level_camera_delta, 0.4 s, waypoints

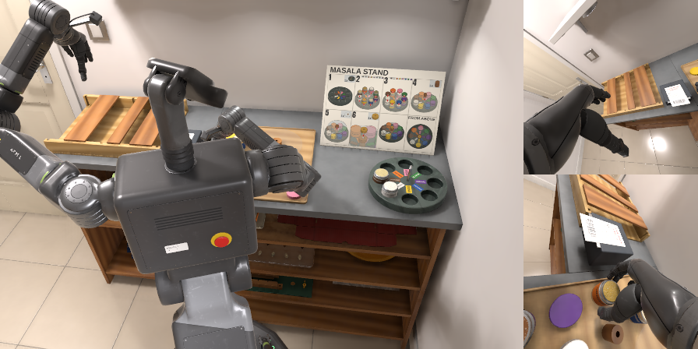R -213 1008 1276, 0 100 0, -65 0 76, 59, tips 15 10 124, 24 84 125, 7 83 125, -10 40 66, -22 39 59. L -540 589 1170, 0 100 0, 18 0 -98, 96, tips 15 12 123, 21 -106 124, 4 -106 125, -13 -107 122, -28 -104 102. Base. Camera 1053, -3 66 75, 100 5 0

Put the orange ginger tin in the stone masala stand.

R501500500500499501490t500505500i500495500m500495500r500500500l501500500 L500500500500500500500 B501500500
